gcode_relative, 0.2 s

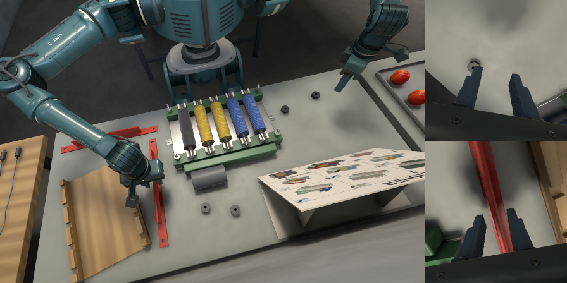R 458 -268 866, -1 -1 -100, 0 -100 1, 30. L 320 400 967, 0 0 -100, 64 -77 0, 38. Base. Camera 690 -85 1491, -46 5 -89, 23 97 -7

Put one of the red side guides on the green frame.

T1 G91 G1 X0.9 Y0.2 Z-9.0 A-0.3 B0.0 C0.0 S0.3
